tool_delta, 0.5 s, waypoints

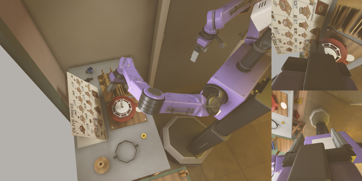R 350 653 626, 0 100 0, 70 0 71, 94. L -143 887 542, -49 83 -26, 77 56 33, 7. Base. Camera 1085, 2 86 52, 100 -2 0

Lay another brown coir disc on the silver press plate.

R500500500500500500500 L425505434575490490493 B500500500
